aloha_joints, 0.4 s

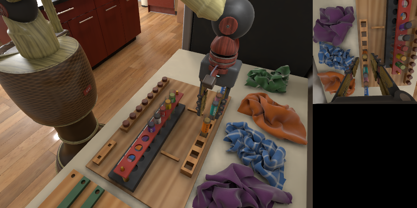R joints 9 45 18 58 0 59 -87, 780 -118 168, -1 0 -100, -98 21 1, 39. Torso joints 252. Camera 759 -543 595, -25 67 -70, 95 31 -4
[0.158, 0.786, 0.315, 1.004, 0.000, 1.036, -1.519, 0.29, 0.252]

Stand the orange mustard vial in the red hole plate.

[0.159, 0.813, 0.327, 0.998, 0.000, 1.004, -1.521, 0.29, 0.252]
